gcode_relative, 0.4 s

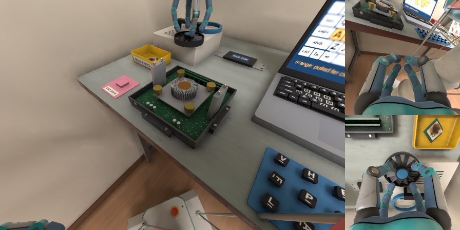R 528 -230 954, 0 1 -100, 96 -27 0, 55, tips 0 -36 127, 33 0 127, 0 32 128, -33 0 127. L 170 99 873, 19 -95 -26, -33 -31 89, 13, tips 0 14 123, 13 0 124, 0 -13 124, -13 0 123. Base. Head -21 50. Camera 148 -28 1065, 60 -23 -77, -36 -93 0

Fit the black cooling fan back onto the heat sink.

T1 G91 G1 X-0.4 Y0.3 Z-15.7 A0.0 B0.0 C0.0 S106.5
T1 M100 (thumb) 0.0 -1.9 -0.7
T1 M100 (index) 1.3 0.0 -0.5
T1 M100 (middle) 0.0 1.7 -0.4
T1 M100 (ring) -1.4 0.0 -0.4
T2 G91 G1 X0.0 Y0.0 Z0.0 A0.0 B0.0 C0.0 S13.2
